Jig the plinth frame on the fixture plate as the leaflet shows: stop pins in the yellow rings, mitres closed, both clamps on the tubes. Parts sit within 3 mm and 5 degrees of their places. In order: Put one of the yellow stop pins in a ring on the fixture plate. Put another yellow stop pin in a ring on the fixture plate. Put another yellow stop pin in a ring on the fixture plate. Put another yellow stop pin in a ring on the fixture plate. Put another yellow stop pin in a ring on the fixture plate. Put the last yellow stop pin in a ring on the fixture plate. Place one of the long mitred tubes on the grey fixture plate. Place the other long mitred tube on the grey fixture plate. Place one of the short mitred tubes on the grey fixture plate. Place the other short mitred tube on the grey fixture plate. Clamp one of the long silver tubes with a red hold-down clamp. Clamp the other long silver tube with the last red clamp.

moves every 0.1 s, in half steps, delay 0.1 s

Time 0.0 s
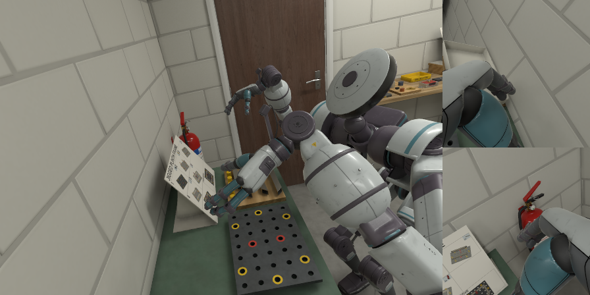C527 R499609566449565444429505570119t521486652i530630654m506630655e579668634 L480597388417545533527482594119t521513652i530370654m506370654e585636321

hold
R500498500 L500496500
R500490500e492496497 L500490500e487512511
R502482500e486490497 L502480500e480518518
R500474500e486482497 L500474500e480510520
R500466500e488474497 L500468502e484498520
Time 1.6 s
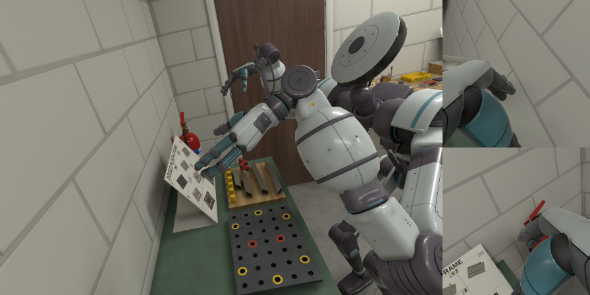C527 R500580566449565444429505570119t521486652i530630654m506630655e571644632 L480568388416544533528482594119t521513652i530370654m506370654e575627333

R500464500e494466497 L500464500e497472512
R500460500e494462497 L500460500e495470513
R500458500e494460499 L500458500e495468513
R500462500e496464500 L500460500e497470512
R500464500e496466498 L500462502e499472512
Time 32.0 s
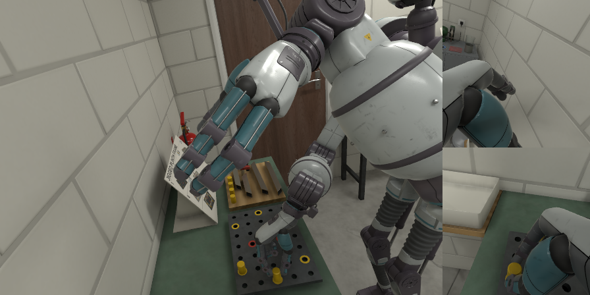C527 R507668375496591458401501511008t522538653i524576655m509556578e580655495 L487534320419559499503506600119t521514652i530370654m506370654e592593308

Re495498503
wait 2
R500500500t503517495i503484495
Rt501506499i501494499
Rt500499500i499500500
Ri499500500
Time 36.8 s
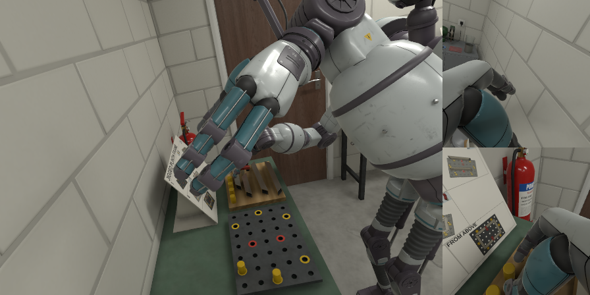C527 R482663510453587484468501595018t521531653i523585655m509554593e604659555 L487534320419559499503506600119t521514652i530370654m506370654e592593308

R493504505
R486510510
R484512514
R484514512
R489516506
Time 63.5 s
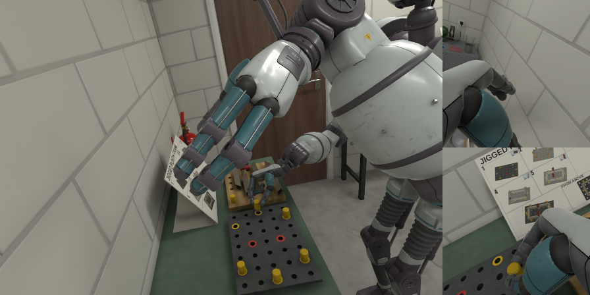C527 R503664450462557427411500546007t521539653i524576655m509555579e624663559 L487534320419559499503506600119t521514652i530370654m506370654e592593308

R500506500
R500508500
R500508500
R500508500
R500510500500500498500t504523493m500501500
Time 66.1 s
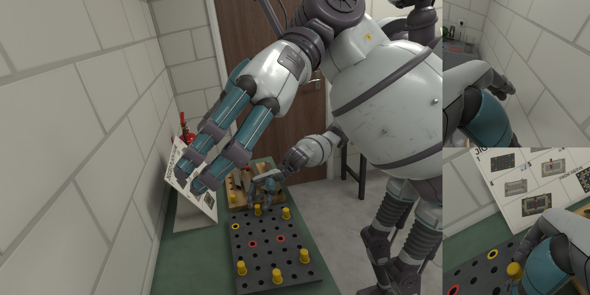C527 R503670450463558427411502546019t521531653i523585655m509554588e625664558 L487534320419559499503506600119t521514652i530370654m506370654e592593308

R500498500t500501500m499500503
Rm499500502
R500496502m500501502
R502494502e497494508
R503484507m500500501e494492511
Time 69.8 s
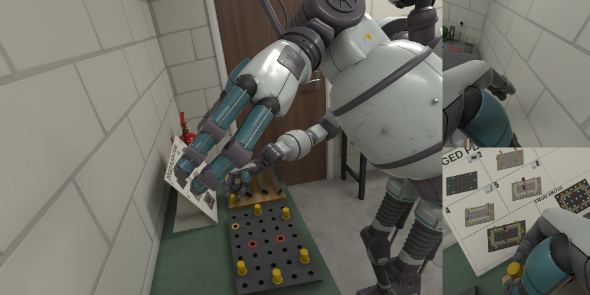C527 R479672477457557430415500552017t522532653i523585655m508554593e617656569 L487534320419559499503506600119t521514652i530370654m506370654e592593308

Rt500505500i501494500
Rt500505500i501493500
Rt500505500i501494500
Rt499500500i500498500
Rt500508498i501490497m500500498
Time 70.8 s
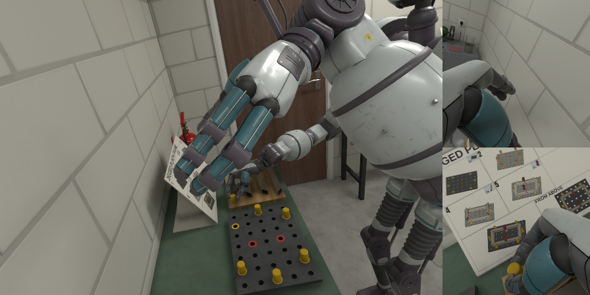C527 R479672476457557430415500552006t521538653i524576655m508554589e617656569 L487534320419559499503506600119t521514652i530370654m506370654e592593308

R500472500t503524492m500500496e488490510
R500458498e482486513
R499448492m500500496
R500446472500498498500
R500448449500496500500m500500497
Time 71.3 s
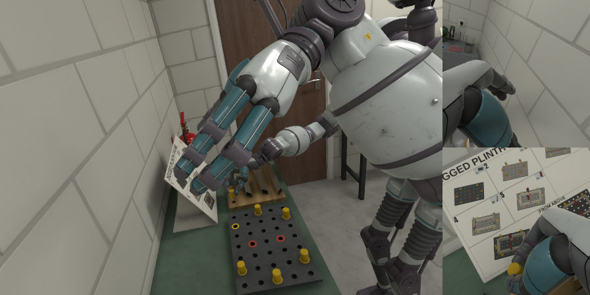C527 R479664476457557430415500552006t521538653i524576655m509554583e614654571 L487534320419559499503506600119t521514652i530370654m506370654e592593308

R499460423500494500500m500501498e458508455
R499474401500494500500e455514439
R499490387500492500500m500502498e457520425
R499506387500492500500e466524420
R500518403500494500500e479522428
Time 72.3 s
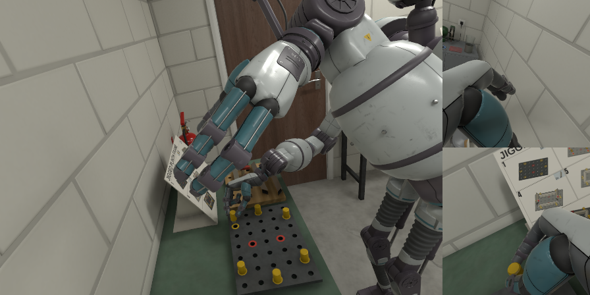C527 R479662436464558427410500544007t521538653i524576655m509556578e600661544 L487533319419559499503506600119t521514652i530370654m506370654e592593308

R500506500
hold
hold
Rt505524492
hold
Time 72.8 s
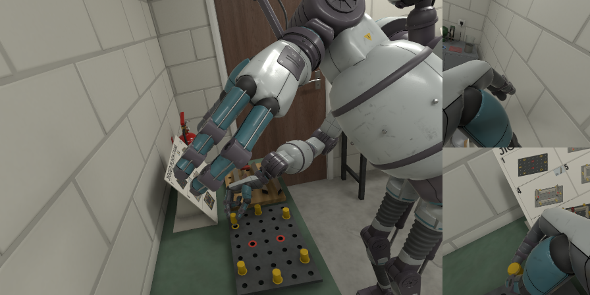C527 R479664436463558427410500545007t521538653i524576655m509556578e601662543 L487534320419559499503506600119t521514652i530370654m506370654e592593308

R500504502499500496500
R500508502497500491500
R498510502499500494500
R500510500
R500510500
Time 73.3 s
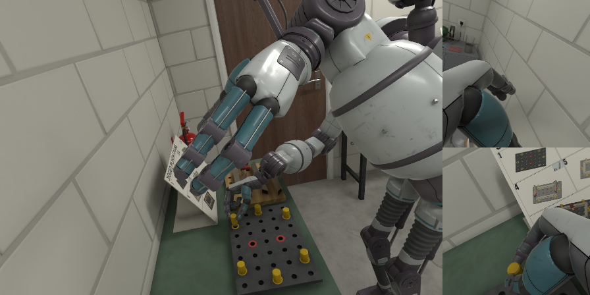C527 R479665436466558426411504545007t522538653i524576655m509556578e601662543 L487534320419559499503506600119t521514652i530370654m506370654e592593308

R500510500
R500510500
R502512500
R502512500
R500510500
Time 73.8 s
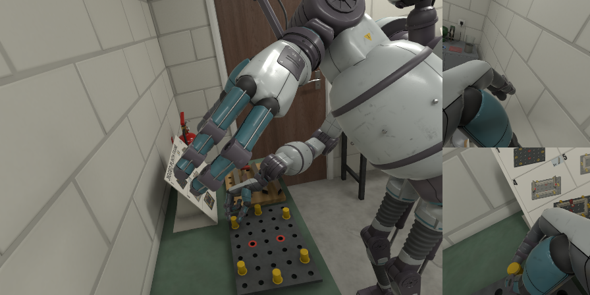C527 R479668436466558426411504545007t521538653i524576655m509556578e602662543 L487534320419559499503506600119t521514652i530370654m506370654e592593308

R500506500
hold
hold
Rt502512497i502489497
Rt501500500i500499500
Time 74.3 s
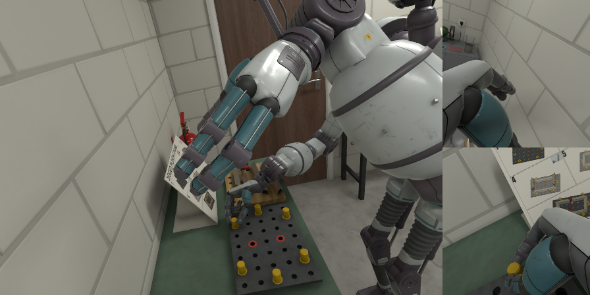C527 R479670436466558426411504545007t522538653i524576655m509556578e602663543 L487534320419559499503506600119t521514652i530370654m506370654e592593308

Rt500499500i500501500
hold
Rt500500499i500500499
R500498500t500499500i500501500
Rt500495500i499505500m500500501
Rt500494500i499507500m500500502
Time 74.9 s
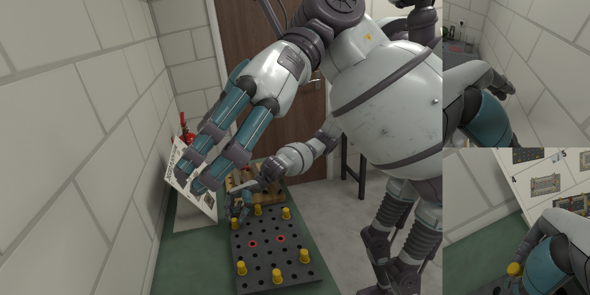C527 R479670436466558426411504545012t521535653i523579655m509556578e602663543 L487534320419559499503506600119t521514652i530370654m506370654e592593308

Rt500496500m500498508
Rt500499500m500498510
Rm500497507
Ri500499500m500499505
R500494502i500499500m500500503
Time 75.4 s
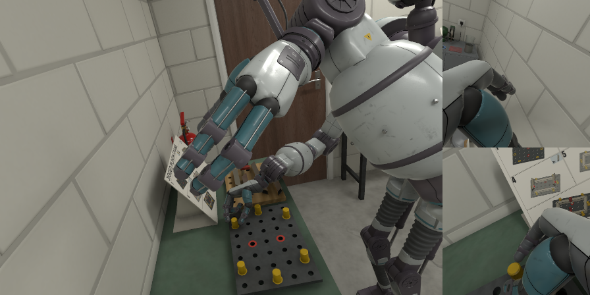C527 R479670436466558426411504545018t521531653i523586655m509553588e602663543 L487534320419559499503506600119t521514652i530370654m506370654e592593308

R501484504e492492511
R503468509m500501502
R506452513m500501502
R508442513
R506434515e481484521
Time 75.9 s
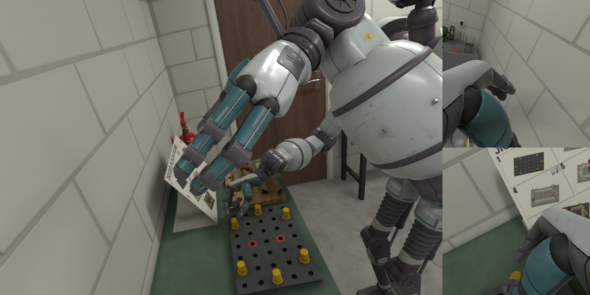C527 R480662438466558426411504545018t521531653i523585655m509554592e601661545 L487534320419559499503506600119t521514652i530370654m506370654e592593308

R504448513
R501474506
R502496500
hold
hold
Rt500499501i500502501m500500502
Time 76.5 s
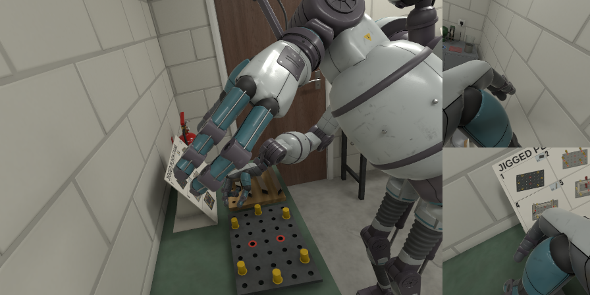C527 R481653440466558426411504545018t521531653i523585655m509554592e598659548 L487534320419559499503506600119t521514652i530370654m506370654e592593308

Rt500490502i500513502m499501511
Rt500474502i505528502m498516540
Rt500463499i509537499m497550556
Rt501469498i510530497m499565547
Rt500479496i507517496m502553520
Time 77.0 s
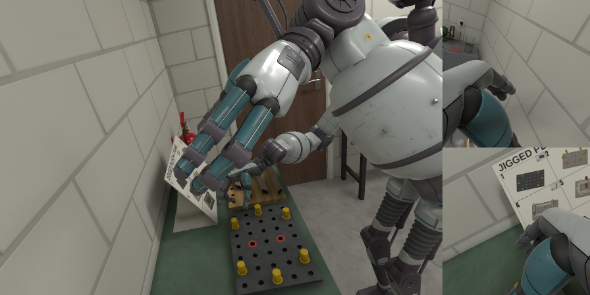C527 R481653440466558426411504545081t521501655i529620656m506584645e598659548 L487534320419559499503506600119t521514652i530370654m506370654e592593308

Ri503506498m503532503
Rt500496499m502515499
hold
hold
R507496509502498498500t500508502i500499500m500496500
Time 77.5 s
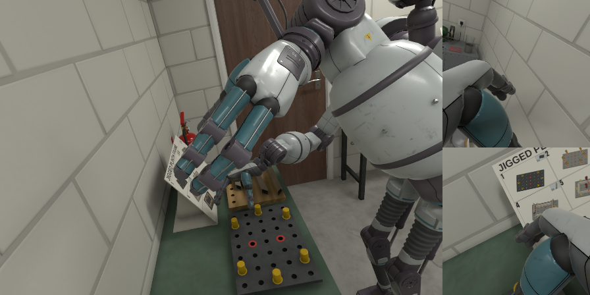C527 R481653440466558426411504545119t521486652i533626655m509630654e598659548 L487534320419559499503506600119t521514652i530370654m506370654e592593308

R515492522505494497500t500512502i500495500m500492500
R528488545511490496500t500514501i500493499m500489500
R541486565515486494500t500511500i501495498m500489500e501456589
R554482585519480493500t500509499m500489500e505438616
R562484596524476491500t500509500i500496499m500489500e511422629
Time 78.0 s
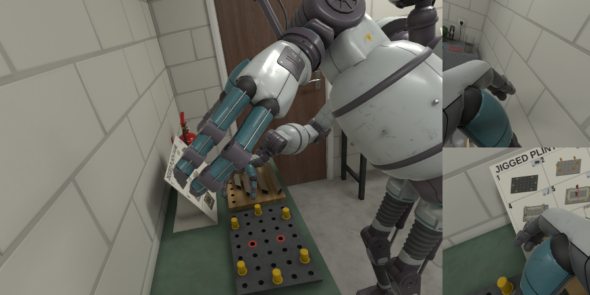C527 R488651451474566429407503538094t522502654i534616655m509617654e598653560 L487534319419559499503506600119t521514652i530370654m506370654e592593308

R568492601527474492500t500510500i500493500m500489500e518412632
R569498603527472494500t500511500i500490500m500489500e527404627
R572506602529472494500t500510500i500490500m500489500e536402621
R570512602529474494500t500509500i500490500m501489500e542396610
R570518602527474496500t500509500i500489500m501489500
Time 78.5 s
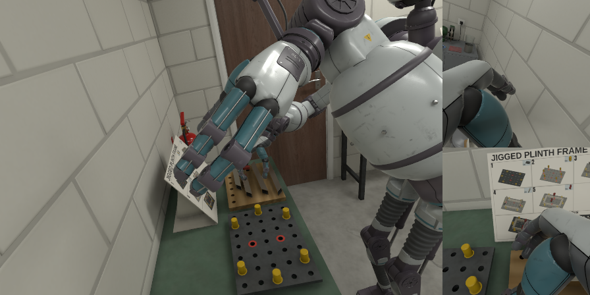C527 R507651478491583445401501516064t522517653i534604655m509599654e605631593 L487534320419559499503506600119t521514652i530370654m506370654e592593308

R570526600525476498500t500508500i500489500m500489500
R567538593523480497500t500508500i500489500m500494500
R558540582520482499500t500508500i500489500m500495500
R545540565514486500500t500502500i500495500m500496500
R532536545508490499500t500503500i500496500
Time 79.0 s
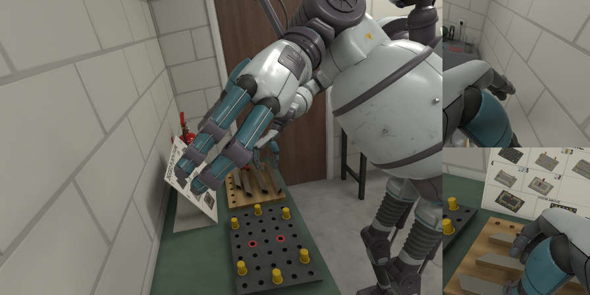C527 R525659503500593463400499498037t522530653i534587655m509587654e620605615 L487534320419559499503506600119t521514652i530370654m506370654e592593308

R518528525506496499500t500504499m500497499
R508518511t500501500m500499500
R501510504t500502500i500499500m500499500
Rt499500500m500501500
Rm500501500
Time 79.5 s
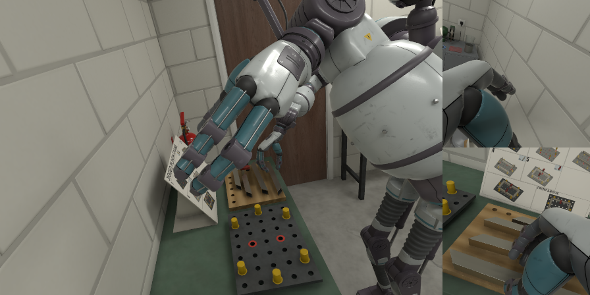C527 R528665508502594466400500495032t522532653i534584655m509583654e624599619 L487534320419559499503506600119t521514652i530370654m506370654e592593308

hold
R500500500500498500500
R500504498
R500508498
R500510498
R500510500
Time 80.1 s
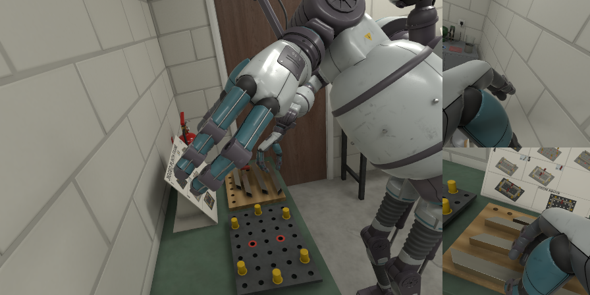C527 R528666508502594466400500494032t521532653i534584655m509584654e624600619 L487534320419559499503506600119t521514652i530370654m506370654e592593308

R500510500
R500510498
R500510498
R500510498
R500510500
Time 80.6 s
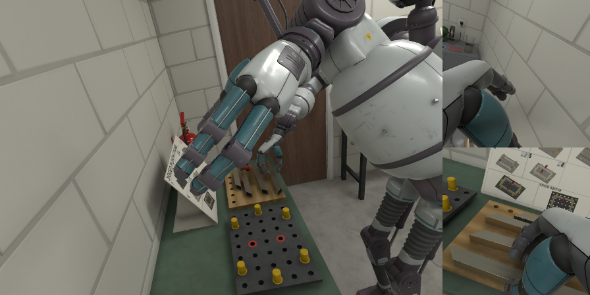C527 R528668508502594466400500494032t521532653i534584655m509584654e624601618 L487534320419559499503506600119t521514652i530370654m506370654e592593308

R502510500
R502510500
R500510500
R500512500
R500512500
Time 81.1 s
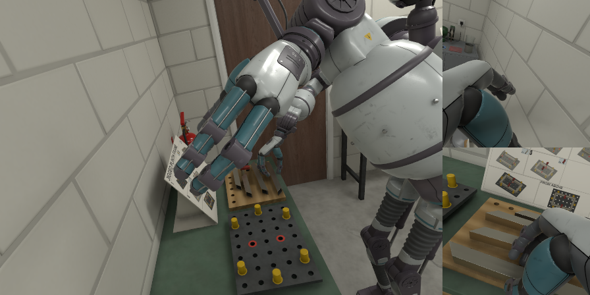C527 R528671508502594466400500494032t521532653i534584655m509584654e625603617 L487534320419559499503506600119t521514652i530370654m506370654e592593308

R500510500
R500508500
R500508500
R500508500
R500510498
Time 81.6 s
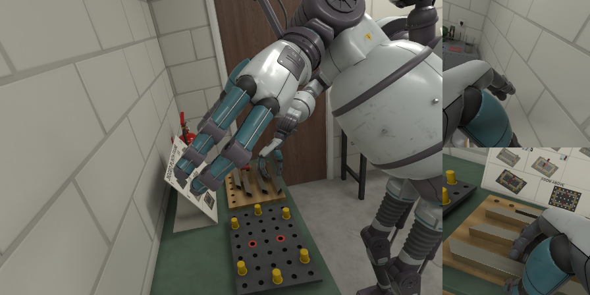C527 R528674508502594466400500494032t521532653i534584655m509584654e625604617 L487534320419559499503506600119t521514652i530370654m506370654e592593308

R500508498
R500500500
Rm500501501
R500500500m500501501
hold
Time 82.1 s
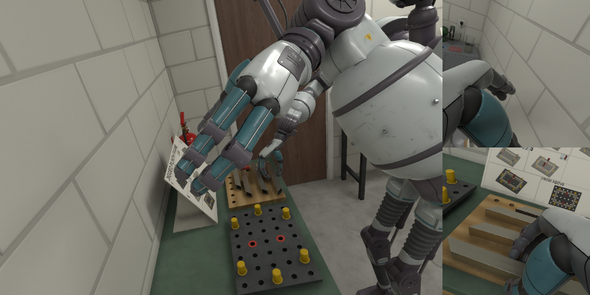C527 R528674508502594466400500494032t521532653i534584655m509584654e625605617 L487534320419559499503506600119t521514652i530370654m506370654e592593308

Rm500501501
hold
Ri500499500m500500501
Rt500504500i500496500m500496500
R500502498i500495500m500495500
Rt500504500i500495500m500495500
Rt500504500i500495500m500495500
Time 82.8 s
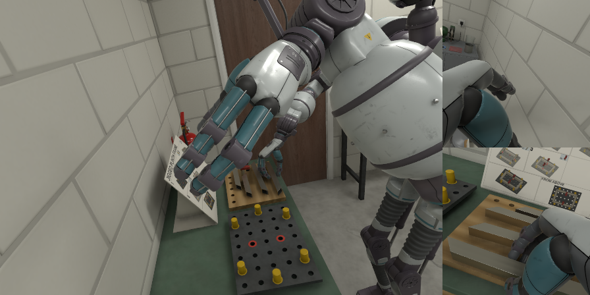C527 R528674508502594466400500494026t521535653i534581655m509581654e625605617 L487534320419559499503506600119t521514652i530370654m506370654e592593308

Ri500501500m500501500
Ri500498499m500499499
Rt501512497i499493498m499494498
Rt502522493i498487496m499488496
Rt503525491i498485496m499487495
Rt503526491i498485496m499486495
R502496500
R500492500i498485495
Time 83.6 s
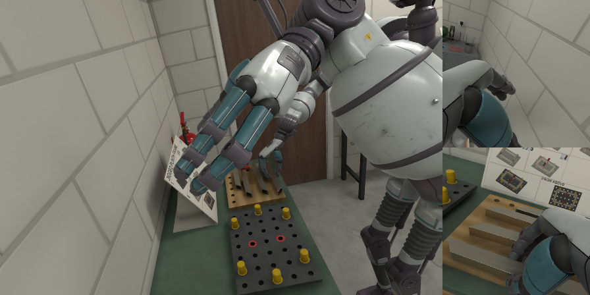C527 R528674507502594466400500494019t521539653i534578655m509578654e625605617 L487534320419559499503506600119t521514652i530370654m506370654e592593308

R498480500t503523492i498487495m499488495
R496466497t503526491i498486495m499487495
R492456483
R486452461
R472454431
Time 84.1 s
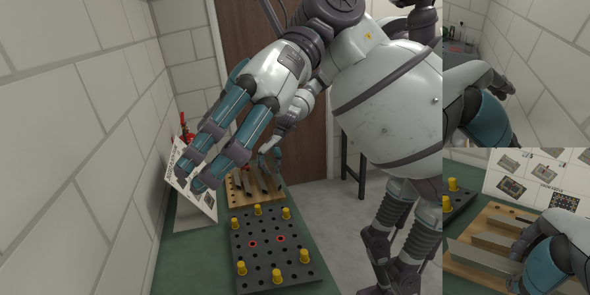C527 R527667505502594466400500494019t521538653i534577654m509578654e624604617 L487533320419559499503506600119t521514652i530370654m506370654e592593308

R461464407
R454474386e414596414
R450478375500498500500
R449480371
R451486371
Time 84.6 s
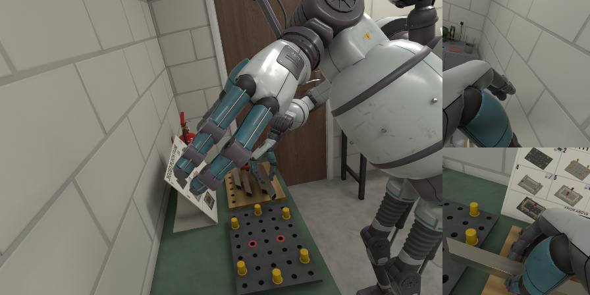C527 R516659478503594466400500493019t521538653i534577654m509578654e605625598 L487534320419559499502506600119t521514652i530370654m506370654e592593308

R450490373e411558379
R450492373e415544378
R450496373e423534377
R451500371e430526376
R450506373e438518377
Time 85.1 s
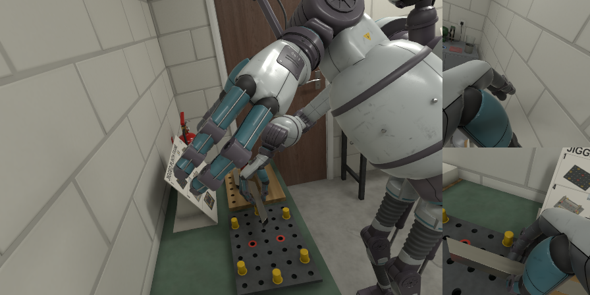C527 R503658443503594466400501493019t521538653i534577654m509578654e582640565 L487534320419559499502506600119t521514652i530370654m506370654e592593308

R452510375e445514380
R456514390e459508395
R465524410e473506413
R475528438
R487530466
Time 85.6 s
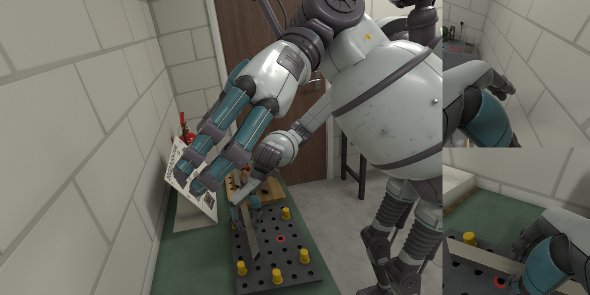C527 R491663414504594466400501493019t521538653i534577654m509578654e568642535 L487534319419559499502506600119t521514652i530370654m506370654e592593308

R494524487
R498518500
hold
hold
hold
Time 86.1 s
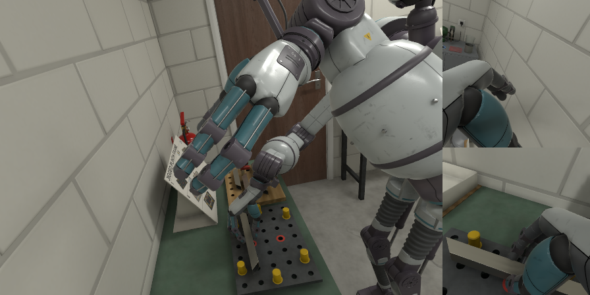C527 R490667411503594466400500494019t521538653i534577654m509578654e568644530 L487534320419559499503506600119t521514652i530370654m506370654e592593308

R500502500
R498504500
R494504499502502500500
R492504501
R492504499
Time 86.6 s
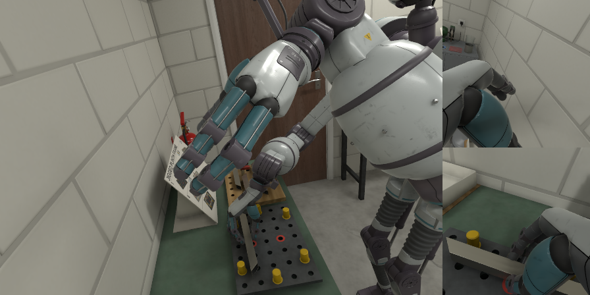C527 R489668411502594466400500494019t521538653i534577654m509578654e568644530 L487534320419559499503506600119t521514652i530370654m506370654e592593308

R494504499500500502500
R494504499502502502500
R494506501
R492504501
R492506501
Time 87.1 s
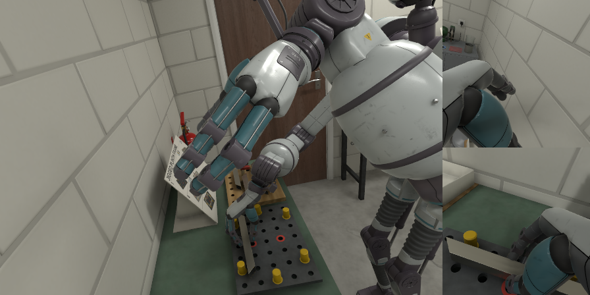C527 R487670411501594467400500495019t521538653i534577654m509578654e568644528 L487534320419559499503506600119t521514652i530370654m506370654e592593308

R494506499
R498506500
R500504502
hold
hold
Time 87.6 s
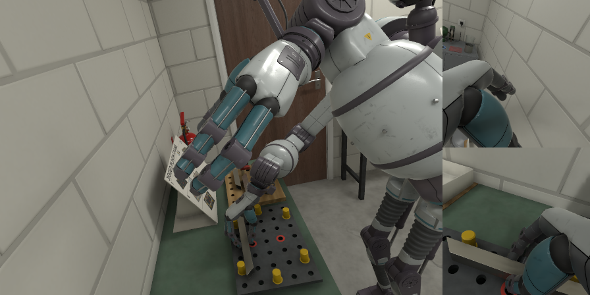C527 R486672410501594467400499495019t521538653i534577654m509578654e568644528 L487534320419559499503506600119t521514652i530370654m506370654e592593308

hold
R500498500
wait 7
R500500500t503522493i498489497m500490496
R500502500t501508498i499496499m500496499
R500504500t500499500i500501500m499500500
Rm499501500
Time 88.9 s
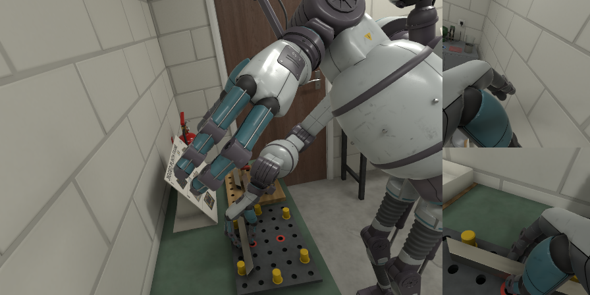C527 R486672410501594467400499495021t521537653i534578655m509578655e568645528 L487534320419559499503506600119t521514652i530370654m506370654e592593308

Ri500501500m500501500
Rt500500499i500501500m500501500
Rt500498500i500503500m500503500
Rt500495500i500505500m500507500
hold
Rt501497500m501507501
Rt501500500
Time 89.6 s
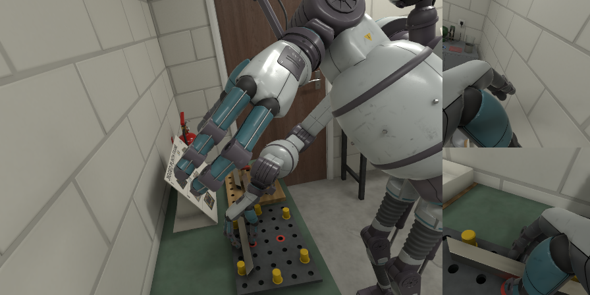C527 R486672410501594467400499495031t521532653i534584655m509583653e568645528 L487534320419559499503506600119t521514652i530370654m506370654e592593308

Rm500504501
R500500500
R500496502m500503502
R500490502
R499476506m500501501
R500462510m500497499
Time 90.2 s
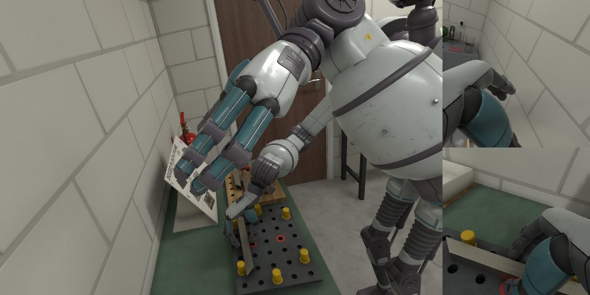C527 R486671411501594467400499495034t521532653i534584655m509588655e568644528 L487534320419559499503506600119t521514652i530370654m506370654e592593308

R505456531
R512458554m500497499
R521466586e514488581
R528476609498498498500e527486605
R531484628498496498500e543486620
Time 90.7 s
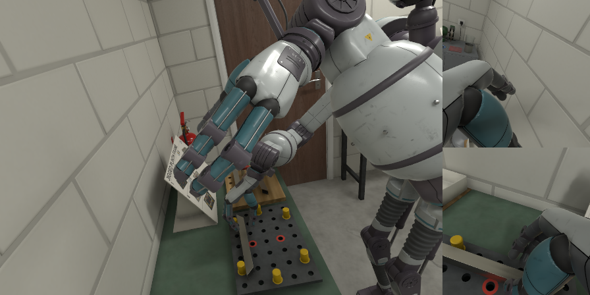C527 R488661422500594467400499495032t521532653i534584655m509585654e569642539 L487534319419559499503505600119t521514652i530370654m506370654e592593308

R532490634e554480625
R534494637e560472626
R536498637500498498500
R536502637499496496500
R534504637
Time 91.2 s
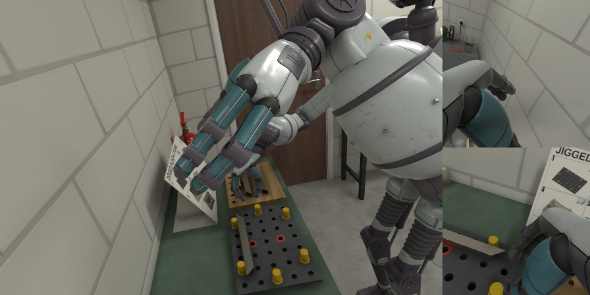C527 R497658457501594467400499494032t521532653i534584655m509585654e584636572 L487534320419559499503505600119t521514652i530370654m506370654e592593308

R534506639498498498500e581434619
R534510639
R532512634500498498500
R532518626500496498500
R527522603
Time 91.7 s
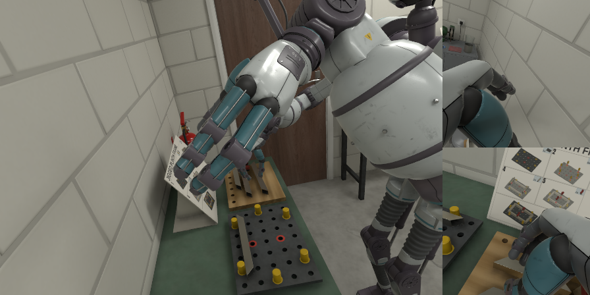C527 R507660494503594466400500491032t521532653i534584655m509585654e606619602 L487534320419559499503506600119t521514652i530370654m506370654e592593308

R521526578
R512522544
R505518521
hold
R500504502
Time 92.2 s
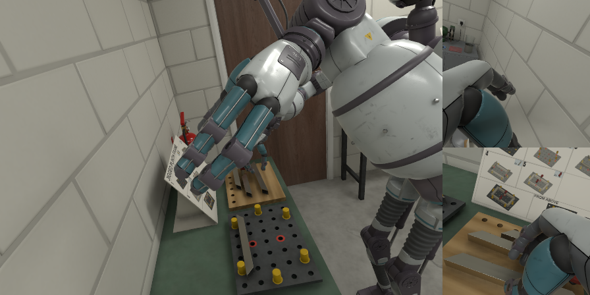C527 R511665511504594466401500490032t521532653i534584655m509585654e617607614 L487534320419559499503506600119t521514652i530370654m506370654e592593308

hold
hold
R500502500
R500506500
R498510500
R498512498
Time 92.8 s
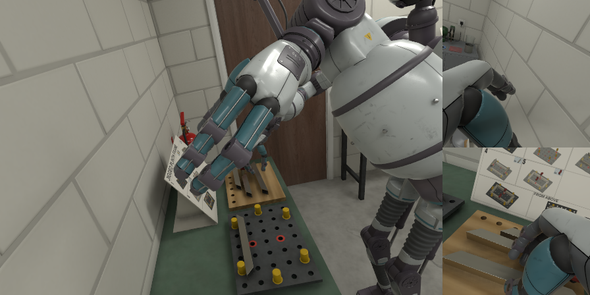C527 R511666512504594466401500490032t521532653i534584655m509585654e617607614 L487534320419559499503506600119t521514652i530370654m506370654e592593308

R500512498498498500500
R500512500
R500510500
R500510500
R500510500
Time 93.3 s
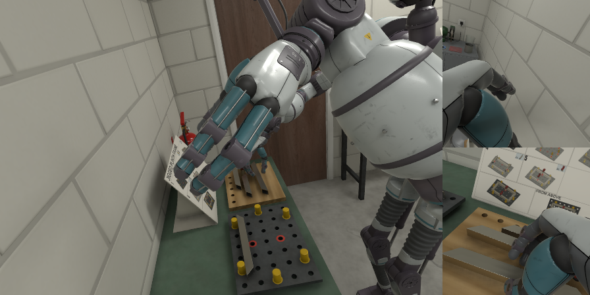C527 R511669511504594466401500489032t521532653i534584655m509585654e618608613 L487534320419559499503506600119t521514652i530370654m506370654e592593308

R498510500
R498510500
R500512500
R502512500
R502510500
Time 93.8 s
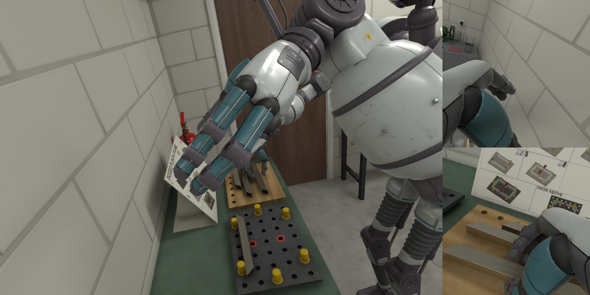C527 R511672511504594465401500489032t521532653i534584655m509585654e618610612 L487534320419559499503506600119t521514652i530370654m506370654e592593308

R500508500
R500510500
R500510500
R500510500e496498499
R500510500
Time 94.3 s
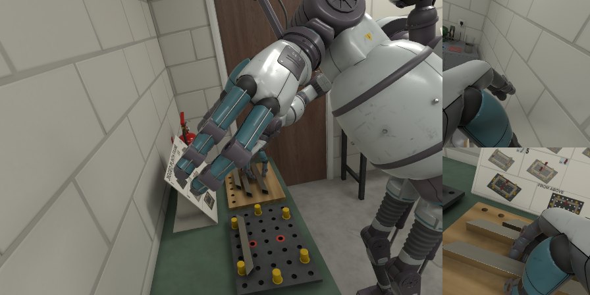C527 R511674511504594465401500489032t521532653i534584655m509584654e618611612 L487534320419559499503506600119t521514652i530370654m506370654e592593308

R500500500m500501501
hold
Rm500502502
hold
hold
hold
